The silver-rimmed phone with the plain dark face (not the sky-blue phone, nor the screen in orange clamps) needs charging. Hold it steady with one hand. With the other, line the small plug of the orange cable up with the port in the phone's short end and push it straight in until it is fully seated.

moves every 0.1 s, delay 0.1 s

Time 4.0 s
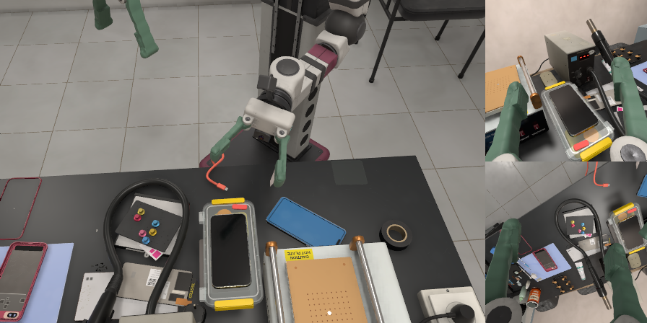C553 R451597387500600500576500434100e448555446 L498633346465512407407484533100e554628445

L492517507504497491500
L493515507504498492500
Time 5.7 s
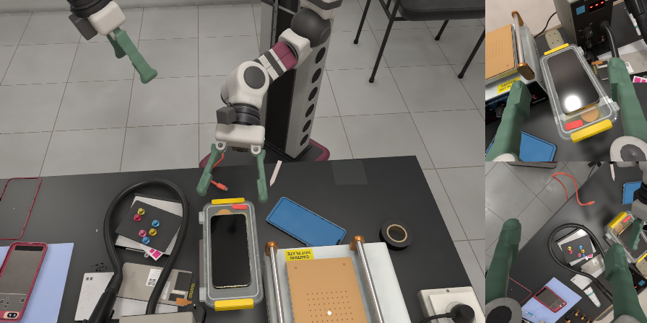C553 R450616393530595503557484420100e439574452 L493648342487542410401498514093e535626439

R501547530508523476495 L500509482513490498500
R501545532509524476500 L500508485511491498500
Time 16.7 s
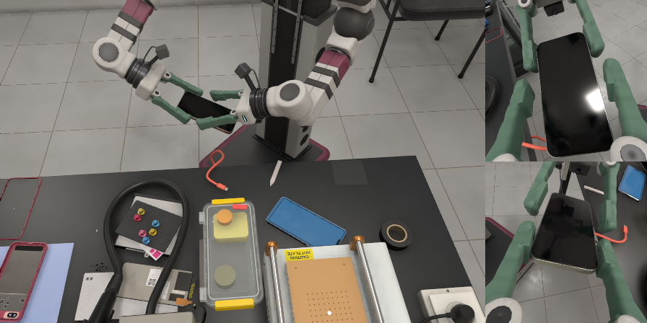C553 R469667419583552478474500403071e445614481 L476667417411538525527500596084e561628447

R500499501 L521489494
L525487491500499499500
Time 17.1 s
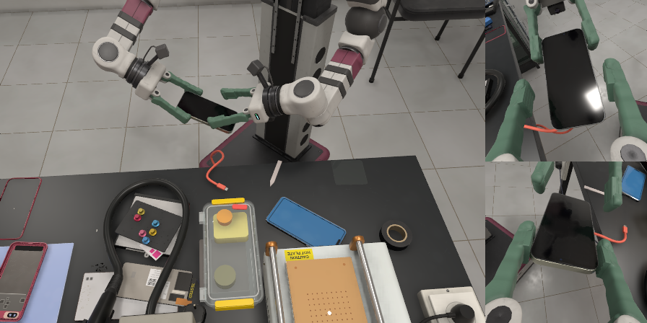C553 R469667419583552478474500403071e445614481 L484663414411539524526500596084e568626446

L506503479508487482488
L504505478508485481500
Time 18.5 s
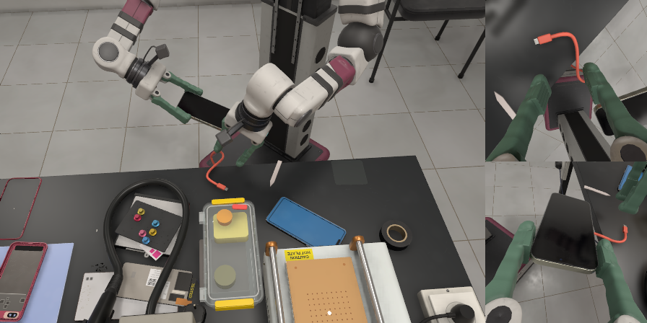C553 R469667419583552478474500403071e445614481 L490672386468595504412468534041e556622419

L495505493512460489491
L494504493511460490500
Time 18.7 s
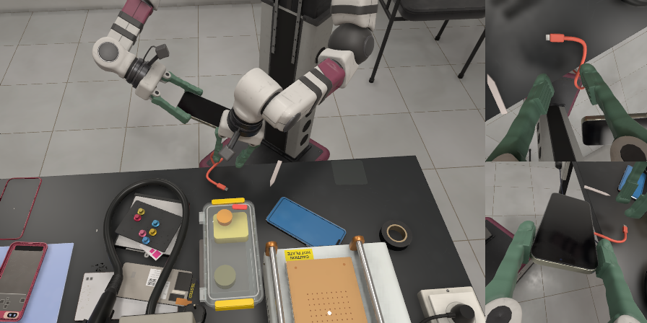C553 R469667419583552478474500403071e445614481 L490674384476597506403476503034e551621416

L494504492509459492500
L493505491507458493500
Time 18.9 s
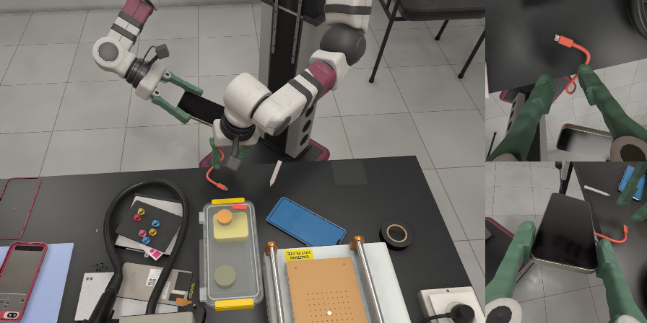C553 R469667419583552478474500403071e445614481 L488675382481598508405484472028e547619414

L492505492506459494500
L492504493504461495500
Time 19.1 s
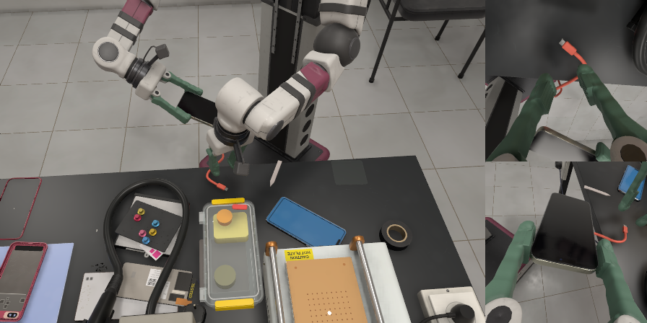C553 R469667419583552478474500403071e445614481 L487676380484598508419492442028e543618412

L495505494502469496500
L497508496501481497500
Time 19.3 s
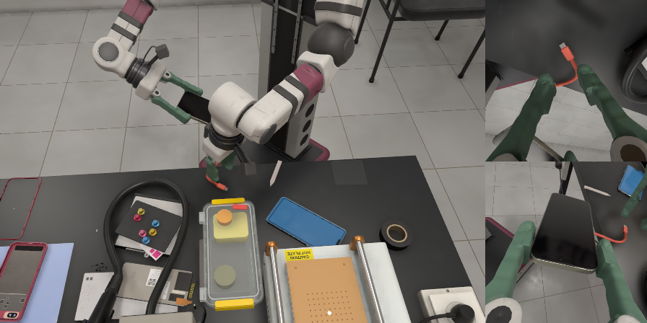C553 R469667419583552478474500403071e445614481 L485677378486599507439497421028e540617411

L498508498501491499500
L500504500500497500500
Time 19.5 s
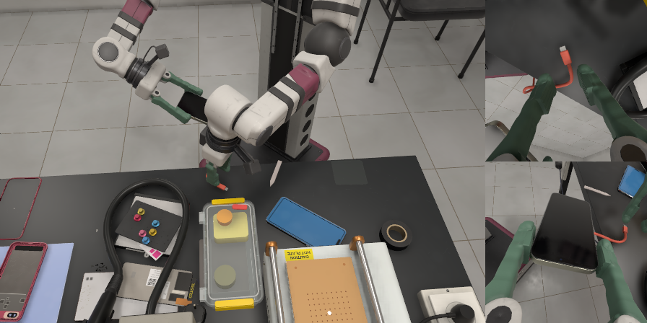C553 R469667419583552478474500403071e445614481 L484679377488599506453500412028e538617410

hold
hold
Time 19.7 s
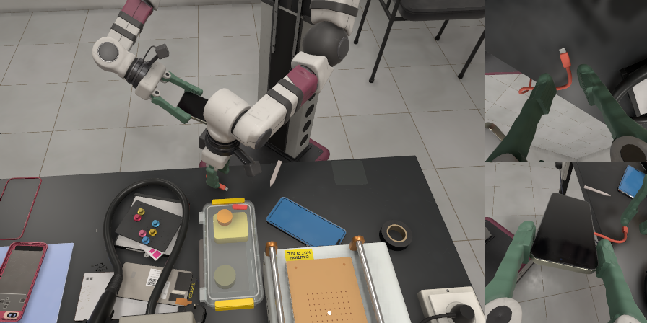C553 R469667419583552478474500403071e445614481 L484680377488599506455500411028e538616410

hold
L500508499500500500497
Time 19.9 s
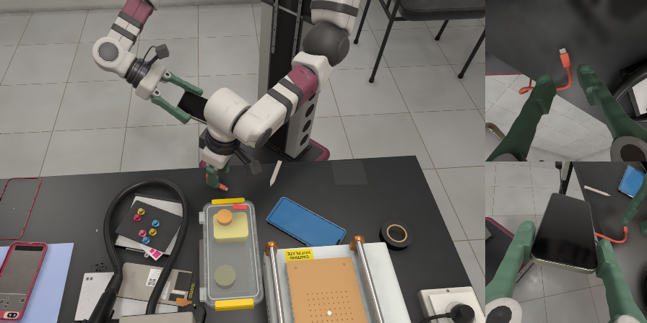C553 R469667419583552478474500403071e445614481 L484680377488599506455500411028e538617410

L499515498500499500496
L499515497
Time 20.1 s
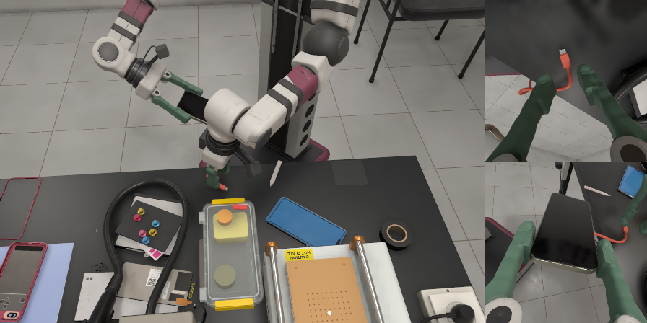C553 R469667419583552478474500403071e445614481 L484681377488599506455500411028e538616410

L500513498500499500500
L500511499
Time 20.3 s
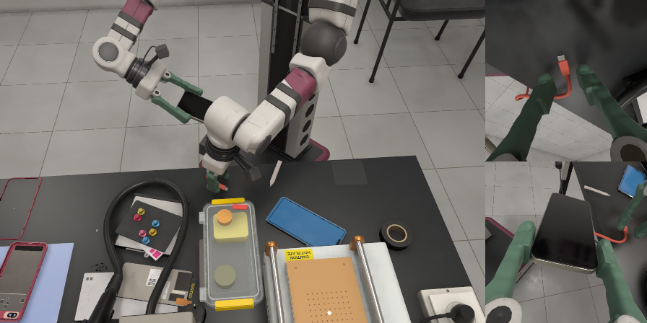C553 R469667419583552478474500403071e445614481 L484685376488599506456500410024e536616410

L500508500
hold
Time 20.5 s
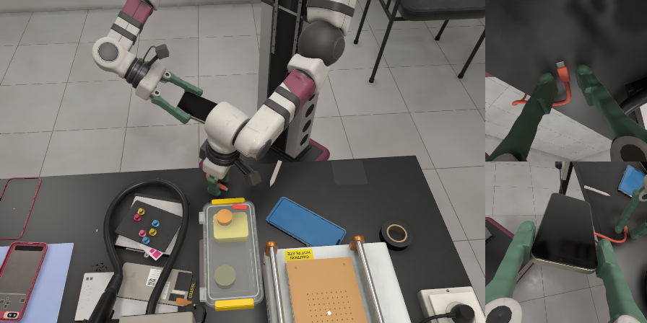C553 R469667419583552478474500403071e445614481 L484687376488599506456500410024e535615409

L500504500500500500490
L500504500500500500490
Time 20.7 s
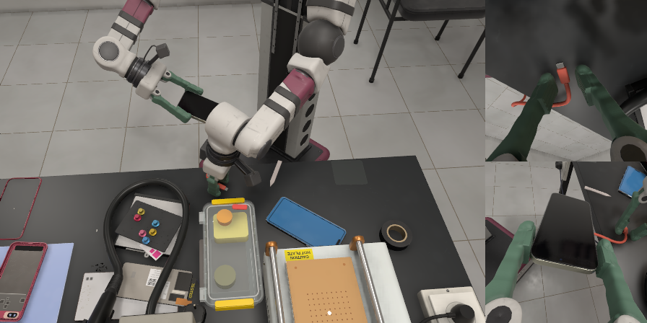C553 R469666419583552478474500403071e445614481 L484687376488599506456500410024e535615409

L500504500500500500477
hold
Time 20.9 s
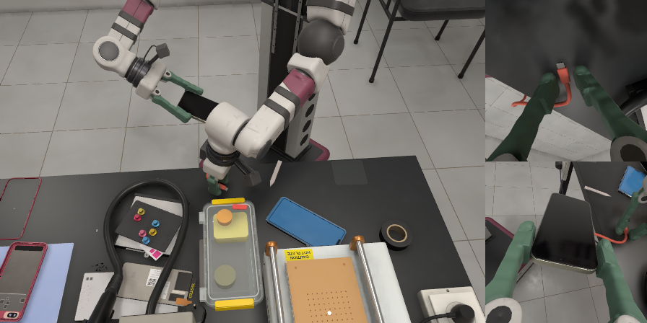C553 R469666419583552478474500403071e445614481 L484688376488599506456500410016e535615409

hold
hold
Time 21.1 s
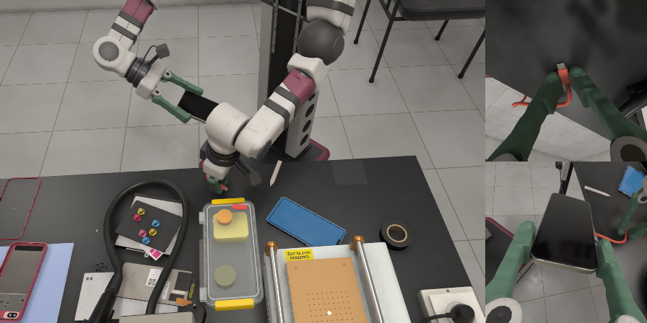C553 R469666419583552478474500403071e445614481 L484688376488599506456500410010e535615409

hold
hold
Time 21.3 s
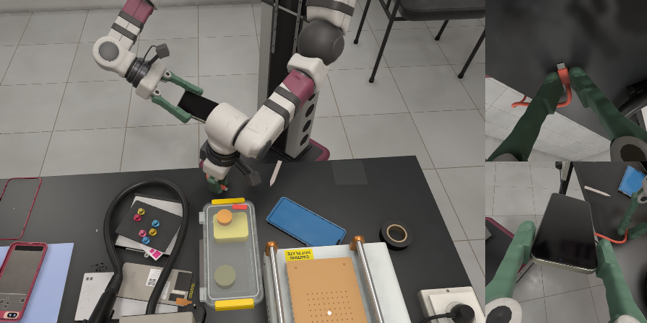C553 R469666419583552478474500403071e445614481 L484688376488599506456500410009e535615409

L500494500
L500485500500501501500
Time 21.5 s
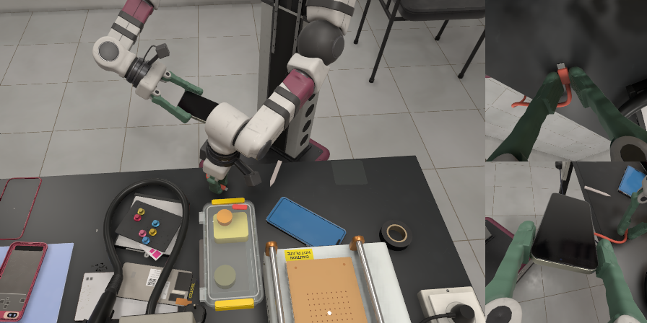C553 R469666419583552478474500403071e445614481 L484688376488599506456500410009e535615409

L502481501500506500500
L506482505500513500500
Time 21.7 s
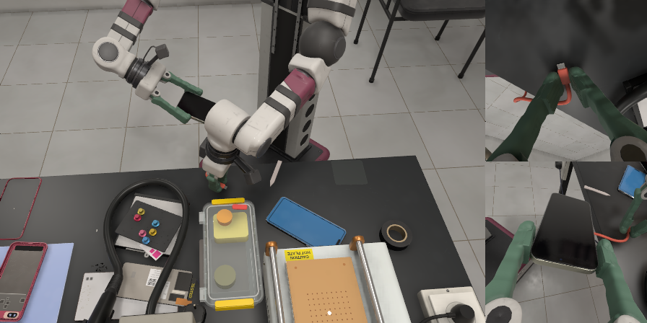C553 R469667419583552478474500403071e445614481 L484685376487599506456500410009e537616410

L510488508499524501500
L513494511498534501500
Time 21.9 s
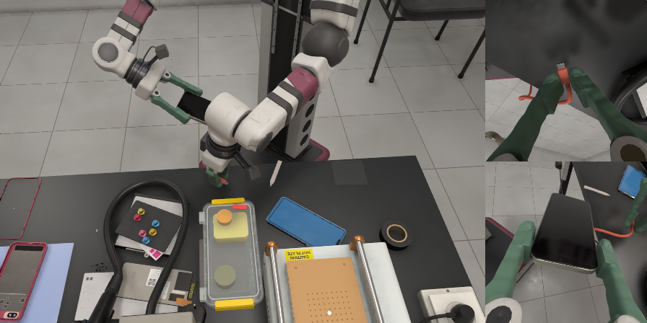C553 R469667419583552478474500403071e445614481 L485681377488599507447499415009e539617410

L515497512498538501500
L516499512497538501500
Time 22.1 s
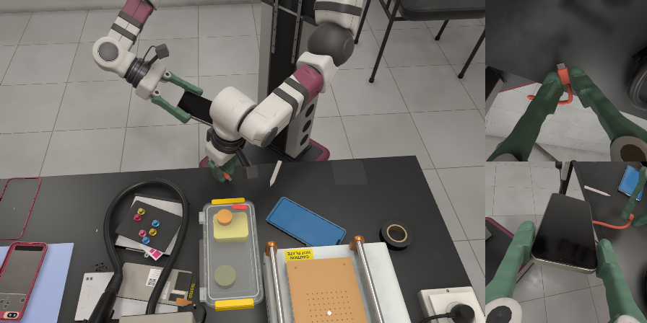C553 R469667419583552478474500403071e445614481 L488679379489599508427497431009e541618412

L515500511496539502500
L514500512496539503500
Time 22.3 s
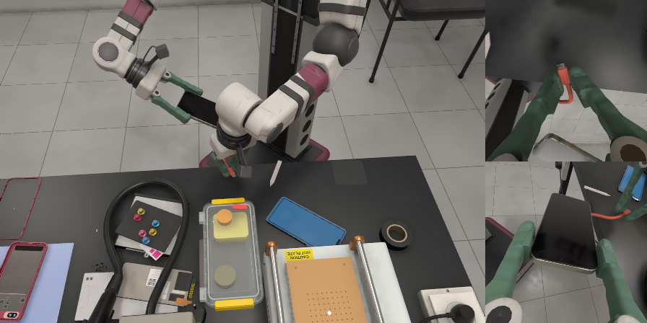C553 R469667419583552478474500403071e445614481 L491679382490599509411495455009e544619414

L514500512495539504500
L513500512494539504500
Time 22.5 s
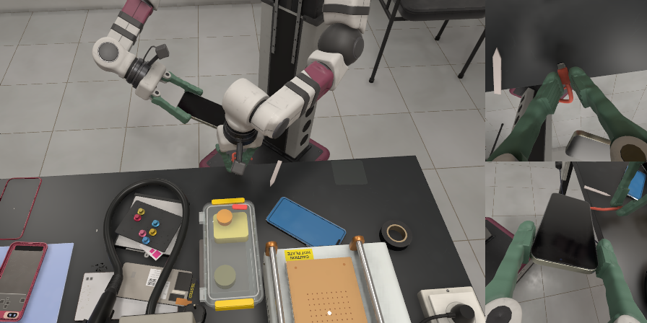C553 R469667419583552478474500403071e445614481 L494679385491599508402492484009e548621416

L512500512494539504500
L511500513493539504500
